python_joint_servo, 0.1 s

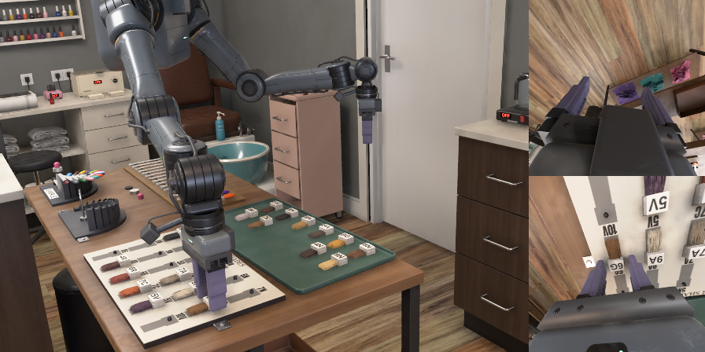R joints 25 39 53 45 -1 -90 -98, 330 -796 31, 0 0 -100, -61 80 0, 41. L joints 34 -3 -7 67 5 -101 3, 613 183 56, 0 0 -100, 0 -100 0, 94. Torso joints 545. Base. Camera 573 -1651 511, -15 94 -30, 99 14 -7
right.servo_j([0.432, 0.674, 0.931, 0.794, -0.016, -1.578, -1.719])
right.gripper.move(0.041)
left.servo_j([0.596, -0.058, -0.115, 1.166, 0.085, -1.766, 0.044])
left.gripper.move(0.094)
torso.move(0.545)
base.move(0.000, 0.000, 0.000)

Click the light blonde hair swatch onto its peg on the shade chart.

right.servo_j([0.433, 0.653, 0.918, 0.863, -0.013, -1.630, -1.704])
